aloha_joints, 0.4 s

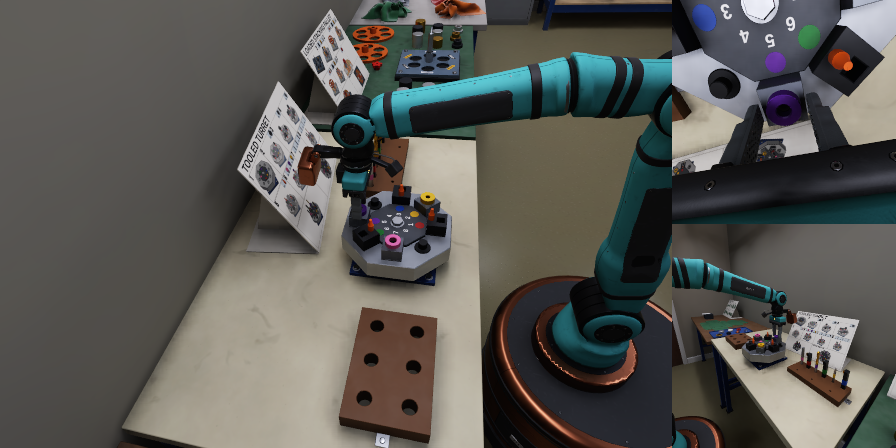R joints 0 3 99 0 78 2, 685 2 934, 0 -1 -100, 4 100 -1, 45. Camera 557 710 1573, 19 -70 -69, -98 -19 -7
[-0.006, 0.052, 1.731, -0.007, 1.356, 0.044, 0.41]

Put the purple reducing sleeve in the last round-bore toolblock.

[0.063, 0.050, 1.687, -0.007, 1.403, -0.026, 0.26]
